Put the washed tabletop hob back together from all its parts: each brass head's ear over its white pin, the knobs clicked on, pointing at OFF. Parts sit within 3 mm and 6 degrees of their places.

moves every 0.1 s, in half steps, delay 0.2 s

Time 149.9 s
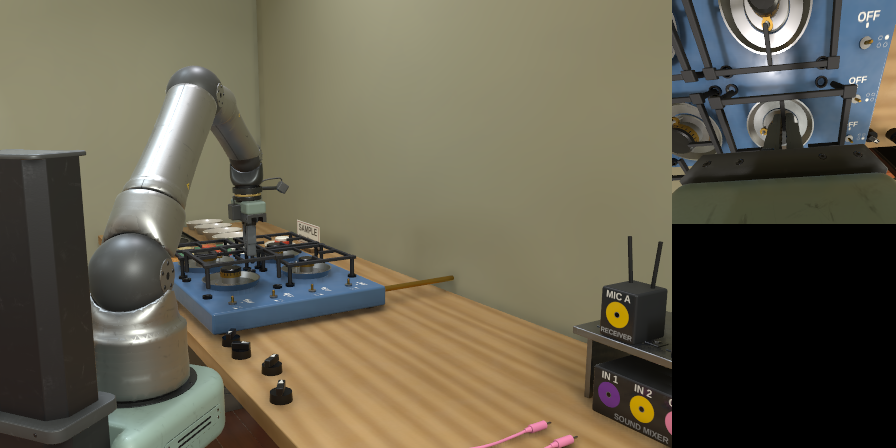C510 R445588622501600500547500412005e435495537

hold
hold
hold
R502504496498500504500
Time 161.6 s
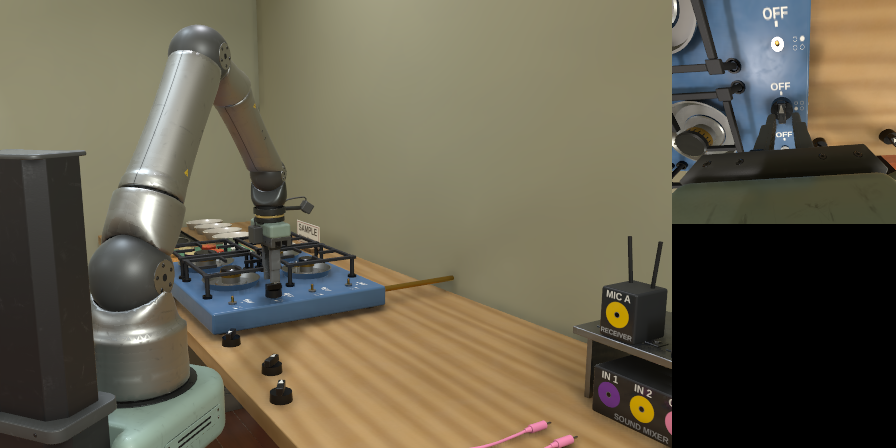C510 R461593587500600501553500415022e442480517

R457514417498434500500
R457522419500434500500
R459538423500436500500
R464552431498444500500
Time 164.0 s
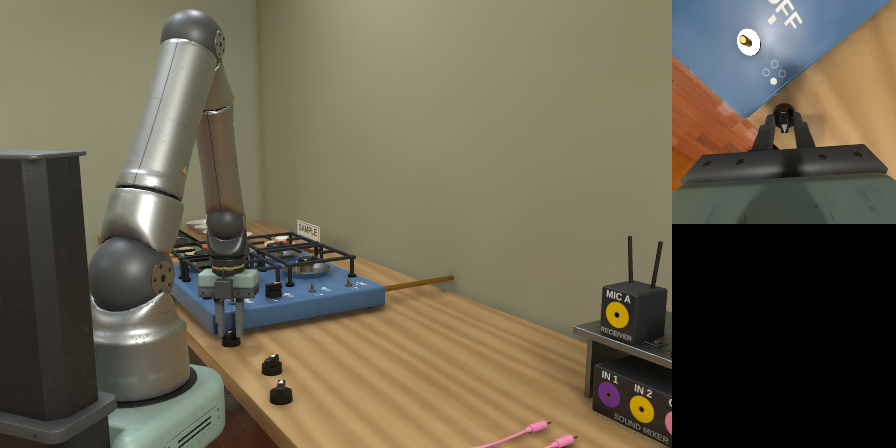C510 R444613554500600500599500489025e441476510

R500500500500500500474
hold
hold
hold
hold
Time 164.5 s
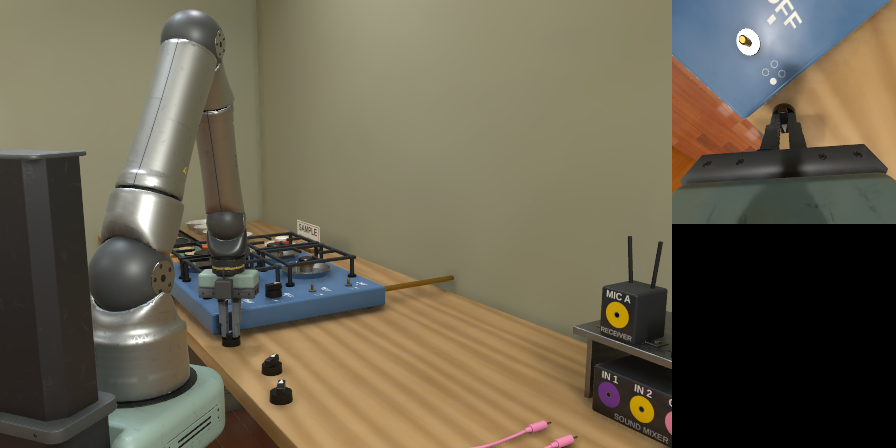C510 R444614555500600500599500489011e441476510

hold
R500474502500498500500
R500444504500490500500
R499422512500464500500
R498416524500438500500
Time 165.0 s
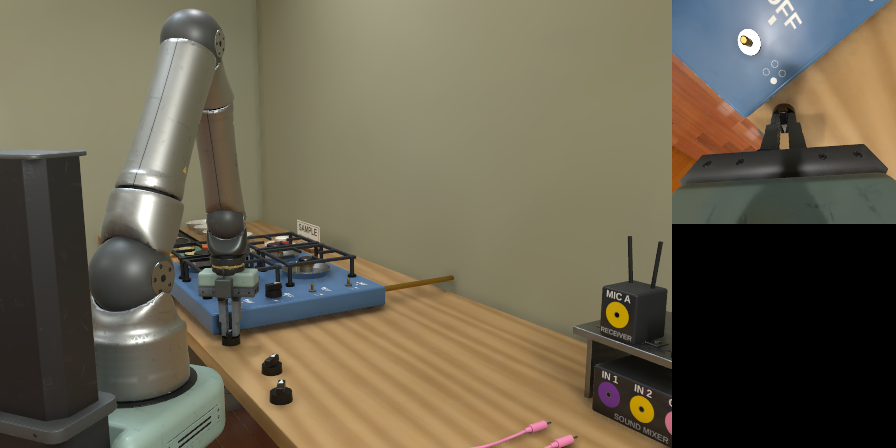C510 R444611555500600500599500490010e441475509

R497432530498422500500
R497456532498414500500
R497474534500412500500
R497482534502412500500
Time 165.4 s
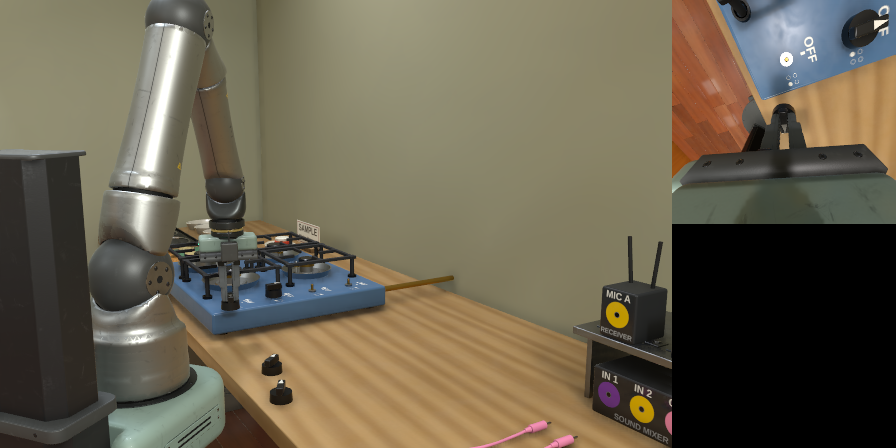C510 R443595559500600499595500532010e439470498

R497488534500410500500
R497492534500410500500
R497496534500412500500
R497498532500412500500
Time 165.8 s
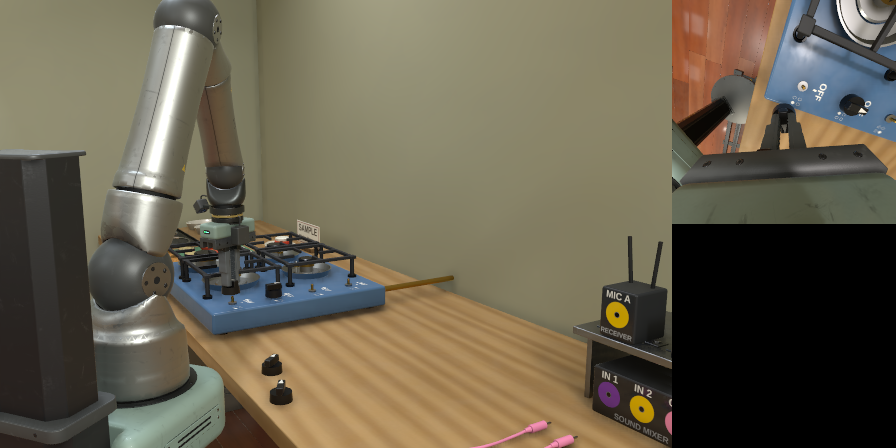C510 R442590567500600499553500585010e443471499

R497502532502412500500
R497508532502416500500
R498518524500434500500
R499524516500456500500
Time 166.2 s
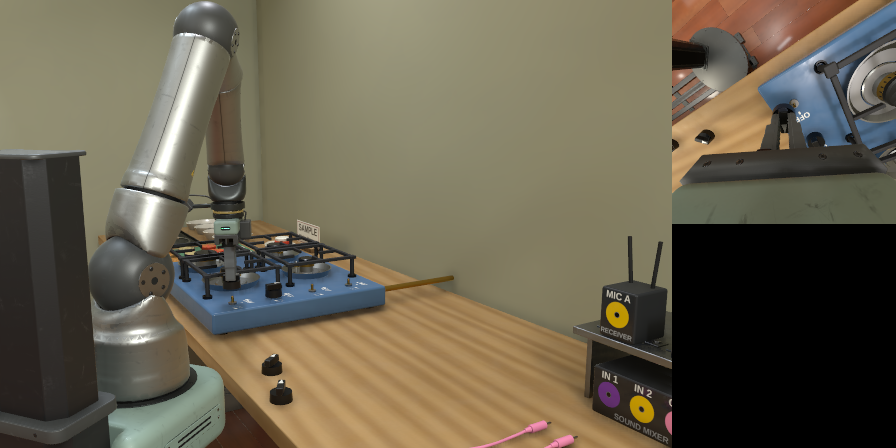C510 R442589574500600500487500599010e449474504

R499516508502478500500
hold
R500500500500500500500
hold
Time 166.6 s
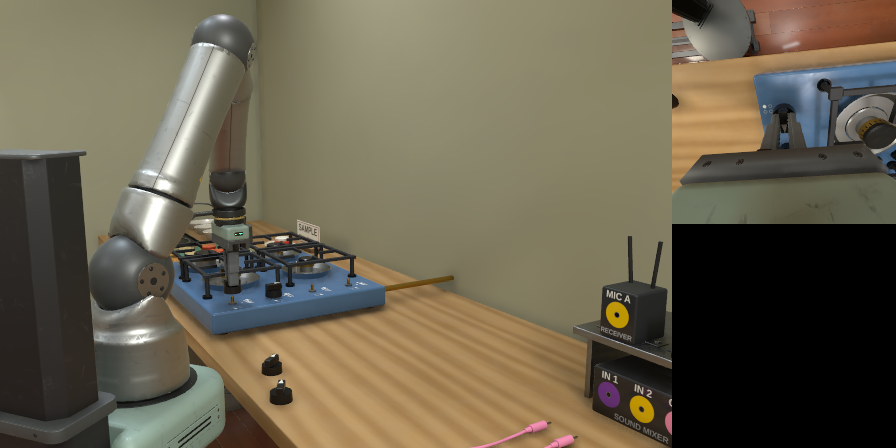C510 R441593578500600500452500588010e453478508

hold
hold
R498504498
R498510498
R498518498
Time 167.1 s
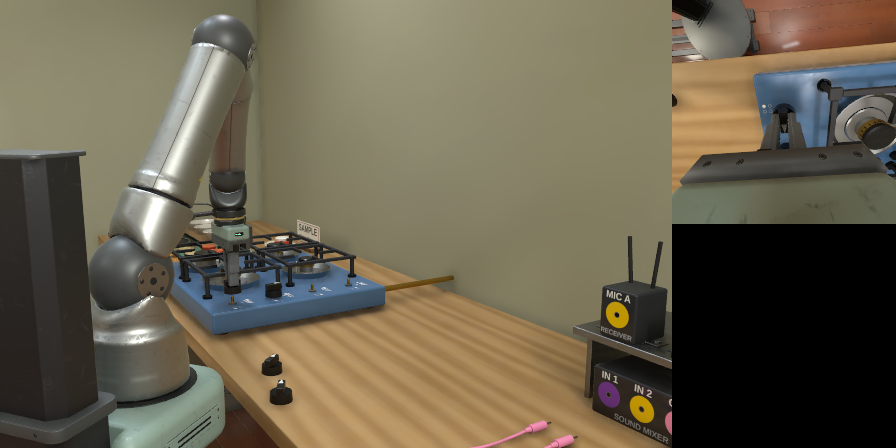C510 R441593578500600500452500588010e453478508

R498524498498498500500
R500522500
R500514500500500500500
R500506500
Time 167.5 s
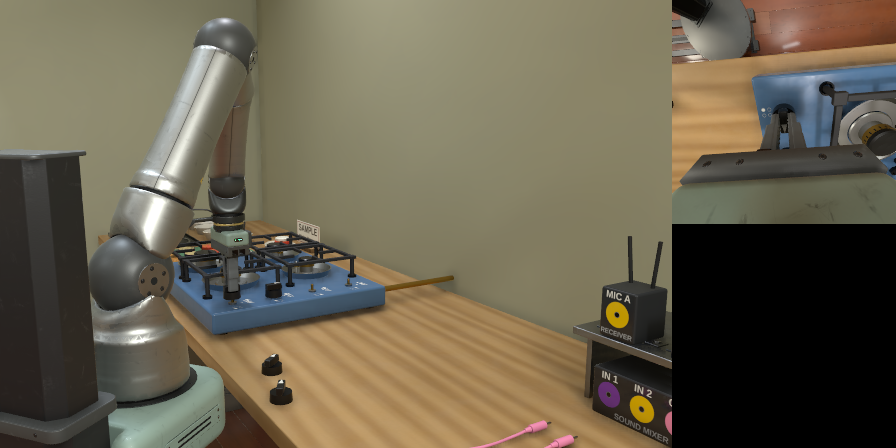C510 R441597578500600500452500588010e454479511

hold
hold
R500512500
R500522500
R500528500
